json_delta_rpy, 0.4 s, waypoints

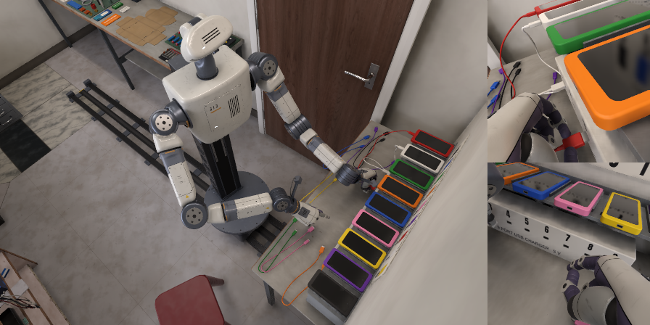R 537 101 868, -12 40 -91, 96 30 0, 0, tips 33 78 94, 29 110 122, 5 40 64, -10 38 58, -22 37 55. L 598 401 819, 37 11 -92, 22 -98 -3, 4, tips 18 -33 106, 19 -59 108, 7 -45 65, -10 -42 58, -21 -41 52. Base. Camera 863 -348 2104, -49 25 -84, 59 80 -10

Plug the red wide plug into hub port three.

{"right": {"position": {"x": 0.3, "y": 0.2, "z": -0.7}, "rotation": {"roll": -0.3, "pitch": 0.0, "yaw": 0.6}, "thumb": {"thumb_x": 0.0, "thumb_y": -0.3, "thumb_z": 0.2}, "index": {"index_x": -0.4, "index_y": -0.4, "index_z": -0.1}, "middle": {"middle_x": 0.0, "middle_y": -0.2, "middle_z": 0.0}, "ring": {"ring_x": -0.1, "ring_y": 0.1, "ring_z": -0.1}, "little": {"little_x": 0.3, "little_y": 0.0, "little_z": 0.6}}, "left": {"position": {"x": 8.1, "y": -0.2, "z": 0.9}, "rotation": {"roll": 0.5, "pitch": -0.1, "yaw": -0.1}, "grip": 0.00, "thumb": {"thumb_x": 5.0, "thumb_y": -30.0, "thumb_z": -21.0}, "index": {"index_x": 7.0, "index_y": 29.0, "index_z": -24.0}, "middle": {"middle_x": 0.0, "middle_y": -0.1, "middle_z": -1.6}, "ring": {"ring_x": 0.0, "ring_y": -1.0, "ring_z": -0.7}, "little": {"little_x": 0.2, "little_y": 0.5, "little_z": -0.2}}, "base": {"forward": 0.3, "left": 0.0, "turn_left": -0.1}}
